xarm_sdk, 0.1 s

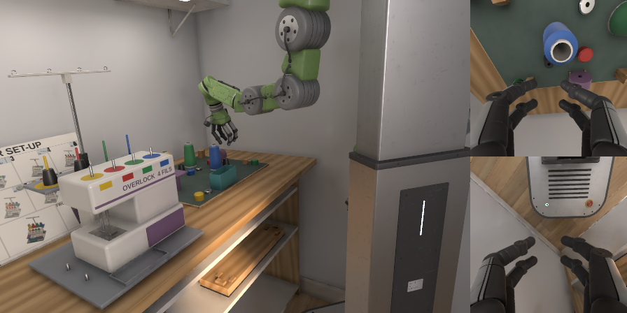R 230 -118 649, 0 0 -100, 0 100 0, 40, tips 18 -28 146, 18 28 147, -18 28 147, -18 -28 147. L 578 339 927, 16 -24 -96, 83 56 -1, 36, tips 18 26 146, 18 -26 146, -18 -26 146, -18 26 147. Base. Camera -758 586 1236, 94 -20 -27, -22 -97 -7
right.set_servo_cartesian([229.7, -118.2, 648.8, -179.9, 0.0, -180.0])
right.set_gripper_position(268)
right.move_thumb(18.4, -28.2, 146.2)
right.move_index(18.4, 27.6, 146.6)
right.move_middle(-18.4, 27.6, 146.6)
right.move_ring(-18.4, -27.6, 146.6)
left.set_servo_cartesian([577.8, 339.4, 926.6, -179.6, 16.8, 124.1])
left.set_gripper_position(240)
left.move_thumb(18.5, 25.9, 146.4)
left.move_index(18.4, -25.7, 146.1)
left.move_middle(-18.4, -26.0, 146.2)
left.move_ring(-18.4, 25.8, 146.6)
base.move(0.0, 0.0, 0.0)

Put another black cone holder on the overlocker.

right.set_servo_cartesian([229.5, -118.0, 649.2, -179.8, 0.1, -180.0])
right.set_gripper_position(269)
right.move_index(18.4, 27.9, 146.6)
right.move_middle(-18.4, 27.9, 146.6)
right.move_ring(-18.4, -27.9, 146.6)
left.set_servo_cartesian([578.7, 339.6, 905.0, -180.4, 17.0, 124.1])
left.set_gripper_position(239)
left.move_thumb(18.5, 26.3, 146.2)
left.move_index(18.4, -25.5, 146.1)
left.move_middle(-18.4, -26.0, 146.1)
left.move_ring(-18.4, 25.5, 146.8)
base.move(0.1, 0.0, 0.0)
